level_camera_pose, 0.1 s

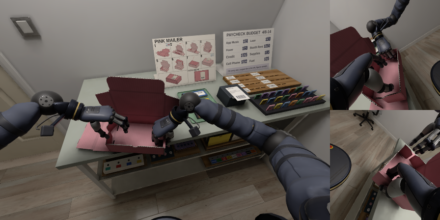R -7 503 310, 3 100 2, -97 4 -23, 3, tips 18 35 123, 22 55 123, 5 51 120, -10 46 60, -22 42 51. L -184 416 302, 29 96 -1, -93 28 -24, 60, tips 15 -9 125, 24 -83 125, 6 -84 125, -10 -40 66, -21 -39 59. Base. Head -12 45. Camera 1330, 0 70 71, 100 0 0
R498626328503600502403504477003t500500500i500500500m500500500r500500500l500500500 L454604326529596499407528476060t500500500i500500500m500500500r500500500l500500500 B500500500 E500500

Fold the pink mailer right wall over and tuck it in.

R499627328503600501403503477000t495527488i499489495m500496498r500499499l501501499 L456604329519598499405519477054t500497500i500503500m500503500l501500500
